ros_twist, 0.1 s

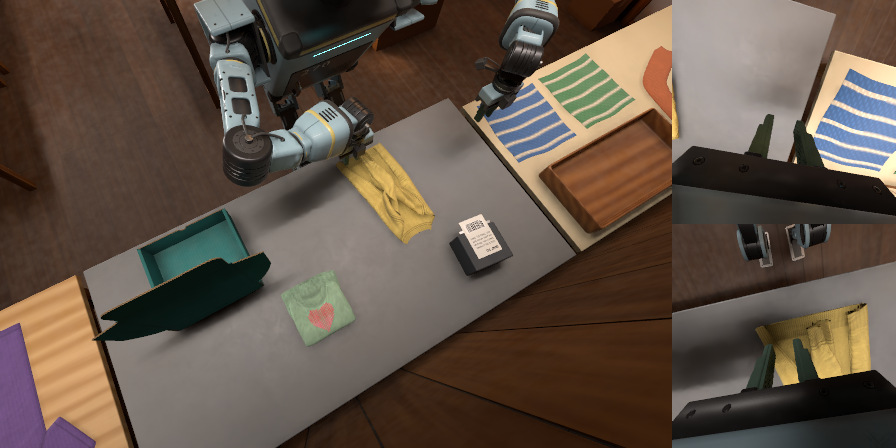R 344 -56 56, -1 2 -100, -3 100 2, 26. L 445 342 140, 0 0 -100, -1 100 0, 29. Base. Camera 783 -379 956, -28 18 -94, 49 87 2

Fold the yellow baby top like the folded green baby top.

right_twist: {linear: {x: -0.015, y: -0.078, z: -0.015}, angular: {x: 0.01, y: -0.01, z: -0.05}}
right_gripper: {position: 0.026}
left_twist: {linear: {x: 0.000, y: 0.000, z: 0.000}, angular: {x: 0.00, y: 0.00, z: 0.00}}
left_gripper: {position: 0.029}
cmd_vel: {linear: {x: 0.000, y: 0.000}, angular: {z: 0.00}}
